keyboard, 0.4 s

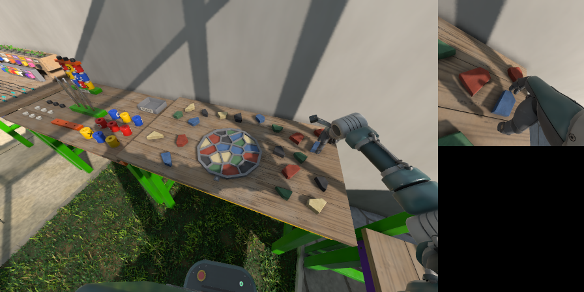R 477 514 467, 0 100 -1, 58 1 82, 77, tips 15 1 124, 24 92 125, 6 93 125, -10 40 66, -21 39 60. Base. Camera 551, 0 74 67, 100 0 0

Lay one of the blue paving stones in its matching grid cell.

> f14 w3 x13 thumb 0 9 1 index -1 -5 0 middle 0 -4 0 ring 0 1 -2 little 1 1 -2
